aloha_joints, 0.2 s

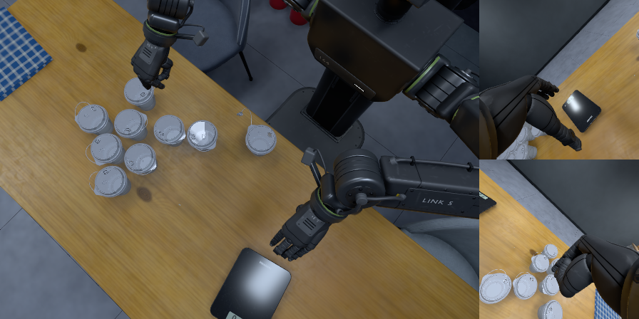R joints 148 62 -125 113 -85 70 -134, 492 -270 381, -1 2 -100, 100 3 -1, 0, tips 18 38 67, 14 41 105, 5 37 63, -8 33 56, -19 33 51. L joints 140 39 -119 104 95 -68 62, 532 146 389, 0 0 -100, -100 0 0, 81, tips 13 10 103, 18 -89 104, 3 -90 105, -11 -90 102, -24 -88 86. Torso joints 664. Camera 618 93 1038, -17 -17 -97, -68 73 -1
[2.443, 0.680, -2.073, 1.819, 1.662, -1.184, 1.077, 1.00, 0.013, 0.010, 0.103, 0.018, -0.089, 0.104, 0.003, -0.090, 0.105, -0.011, -0.090, 0.102, -0.024, -0.088, 0.086, 2.583, 1.088, -2.178, 1.965, -1.490, 1.229, -2.342, 0.00, 0.018, 0.038, 0.067, 0.014, 0.041, 0.105, 0.005, 0.037, 0.063, -0.008, 0.033, 0.056, -0.019, 0.033, 0.051, 0.664]

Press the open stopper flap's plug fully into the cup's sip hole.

[2.443, 0.679, -2.073, 1.819, 1.662, -1.184, 1.078, 1.00, 0.013, 0.010, 0.103, 0.018, -0.089, 0.104, 0.003, -0.090, 0.105, -0.011, -0.090, 0.102, -0.024, -0.088, 0.086, 2.513, 1.231, -2.182, 2.111, -1.466, 1.116, -2.410, 0.00, 0.018, 0.037, 0.067, 0.014, 0.040, 0.105, 0.005, 0.037, 0.063, -0.008, 0.033, 0.055, -0.018, 0.033, 0.051, 0.664]
